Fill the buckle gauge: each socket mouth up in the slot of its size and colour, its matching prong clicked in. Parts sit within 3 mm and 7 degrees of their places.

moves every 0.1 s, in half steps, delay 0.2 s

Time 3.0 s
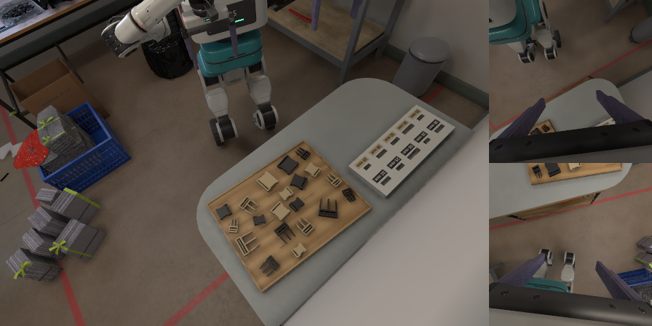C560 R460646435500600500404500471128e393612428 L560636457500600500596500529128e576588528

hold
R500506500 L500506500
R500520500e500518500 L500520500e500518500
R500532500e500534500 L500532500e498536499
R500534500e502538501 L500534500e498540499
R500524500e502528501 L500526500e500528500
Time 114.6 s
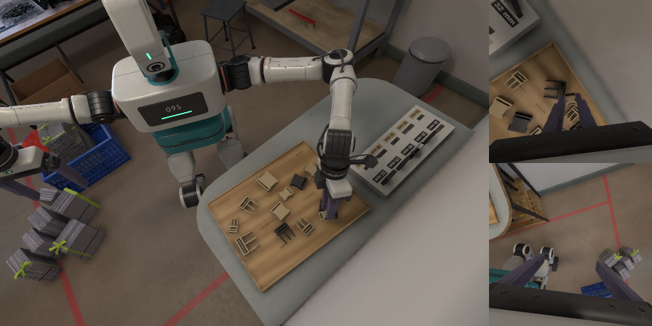C560 R353653323500600500403500477128e300620365 L543691314506595471509470405027e555637405

L541494546496522468500
L541494546495522470500
L540498545497522471500
L540498543498522469500
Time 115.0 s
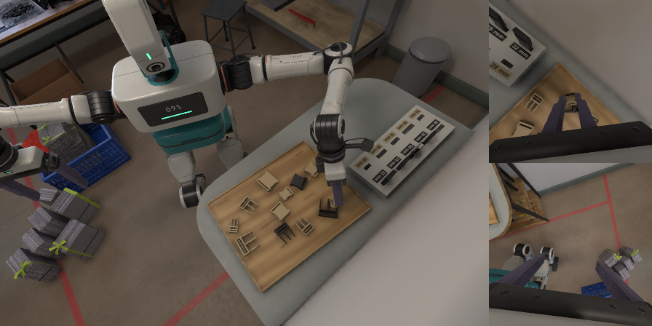C560 R353653323500600500403500477128e300620365 L552690324523591465486468406027e557640417

L542496544496520468500
L541498546496520468500
L540498545498522469500
L541500546498522469500
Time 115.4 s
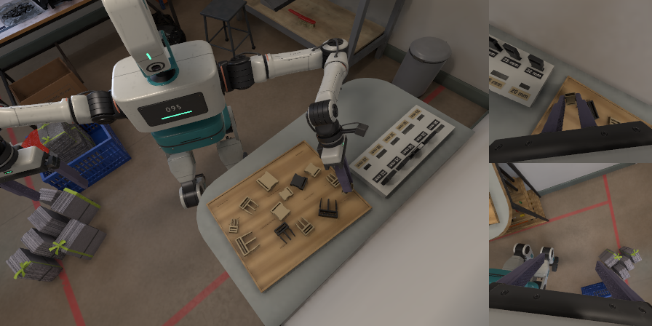C560 R353653323500600500403500477128e300620365 L561689334538582457464471412027e558646431

L541500546496520468500e476550581
L541500546496520468500
L540502543495522470500
L540504543497522471500
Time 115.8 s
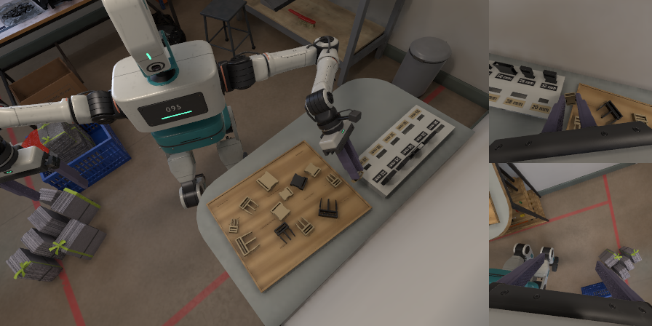C560 R353653323500600500403500477128e300620365 L569689342547572450446479419027e555656448

L540504543497520471500
L534506538496518472500
L526510531497514477500
L518512519498510484500
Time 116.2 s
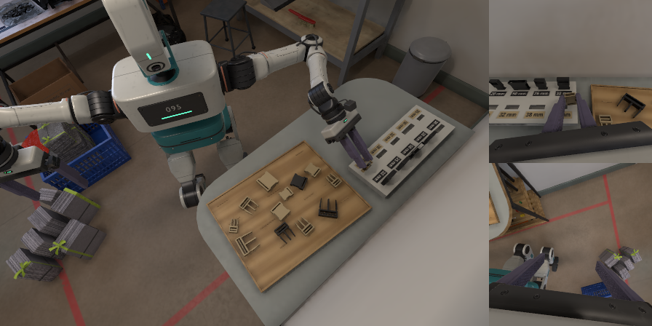C560 R353653323500600500403500477128e300620365 L579690353554558439429493430027e545665466

L511512511498508490500
L504508506500504496500
hold
hold
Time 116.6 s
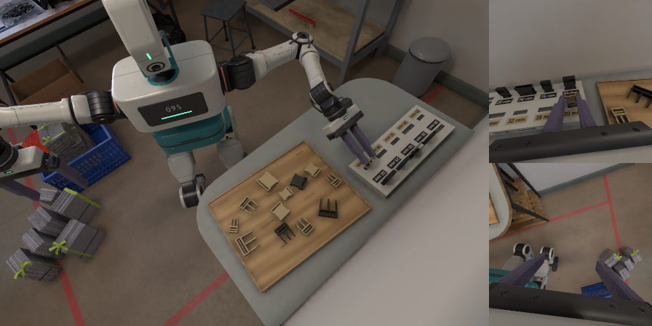C560 R353653323500600500403500477128e300620365 L583692356555551434423499436027e537668475

hold
L500504500
L498508499
L498510499
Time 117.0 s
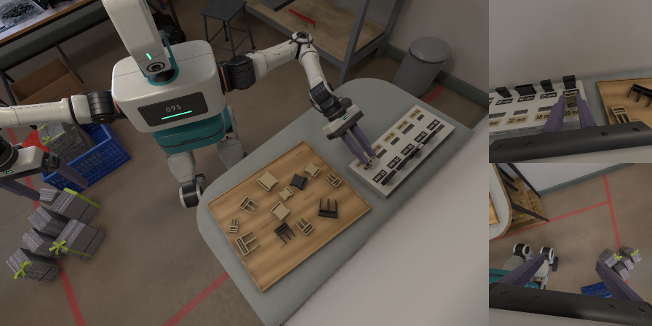C560 R353653323500600500403500477128e300620365 L583693357555551434423500436027e537668476

L498508499
L500508500
L500510500e498508499
L500512500e497508501
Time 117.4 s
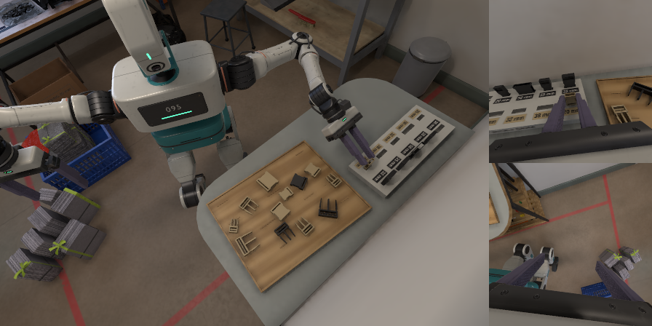C560 R353653323500600500403500477128e300620365 L582695357555551434423500436027e537668476

L500514500e498506499
L500514500
L502510501
L500508500
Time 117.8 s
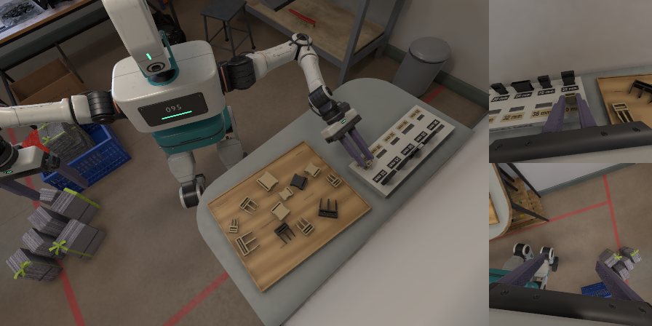C560 R353653323500600500403500477128e300620365 L582697356555550434423500436027e536670476

hold
L500502500
hold
hold
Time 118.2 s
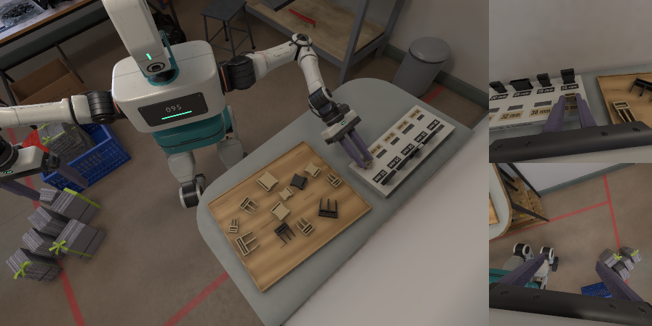C560 R353653323500600500403500477128e300620365 L582699356555550433423500436027e536670476

L500500500500500500515
L500500500500500500508
hold
hold
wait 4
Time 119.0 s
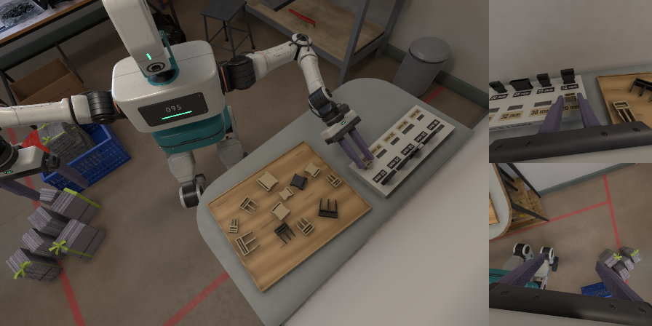C560 R353653323500600500403500477128e300620365 L582699356555550433423500436035e536670476

L496490505
L491480507502500501500
L477476499510504502500
L459478485516508504500
L439484470523510508500
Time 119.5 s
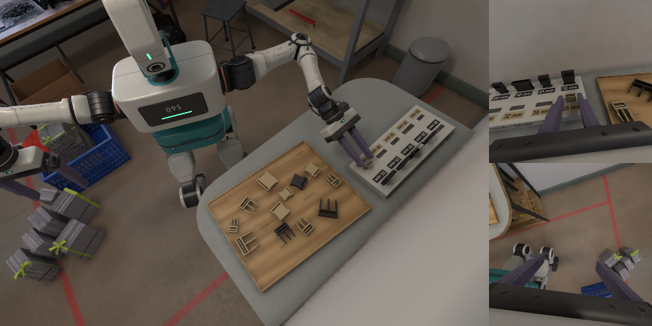C560 R353653323500600500403500477128e300620365 L581697357555551434423500436035e536670476

L427490458530512511500
L422492454533514510500
L418494452533516510500
L418496452532516511500
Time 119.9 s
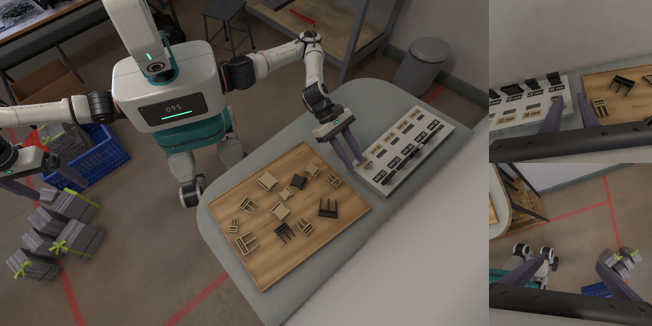C560 R353653323500600500403500477128e300620365 L571693353549562438419505441035e546662466

L417498454532516511500
L415498453533514510500
L414498453533514510500e513442371
L411500454532516511500e498440376
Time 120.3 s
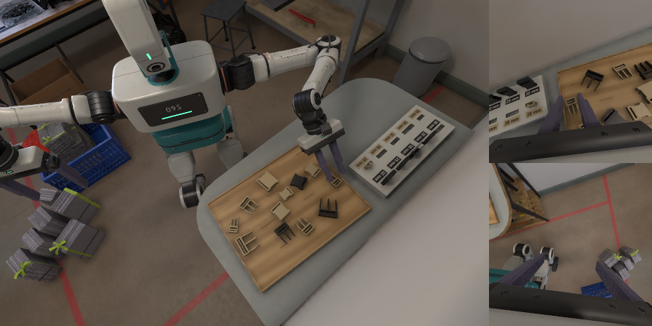C560 R353653323500600500403500477128e300620365 L551692342535581452411512455035e557651442

L412498456532516511500
L409500457532516511500
L408502457532516511500
L408502457531516509500
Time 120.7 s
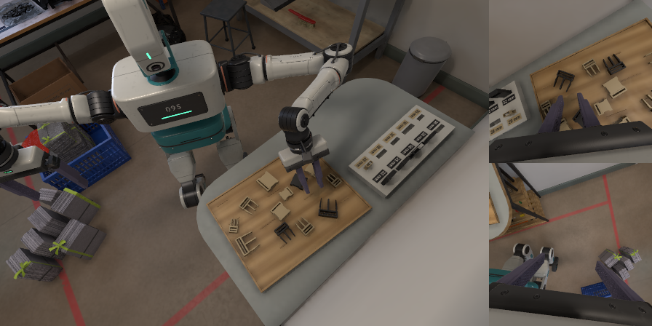C560 R353653323500600500403500477128e300620365 L532692332525593471406515469035e557639413

L407502458531516509500e441470388
L404504459532514511500
L404504459530514511500
L403506461530516511500
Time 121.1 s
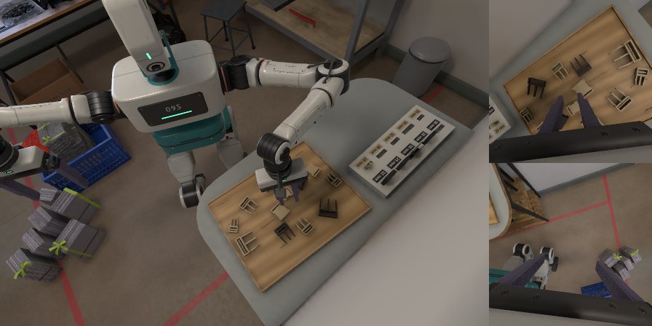C560 R353653323500600500403500477128e300620365 L514692324517598490403515482035e546632387

L403506461530516511500
L403508461530514511500
L406510465528514510500e381504426
L420512468525512508500e383506442
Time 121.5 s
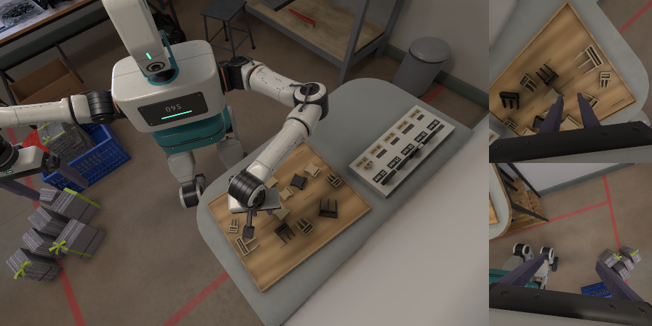C560 R353653323500600500403500477128e300620365 L490693314508598516400509498035e527631366

L437512474519510506500
L457516484513506505500
L473514491507504503500
L487508495
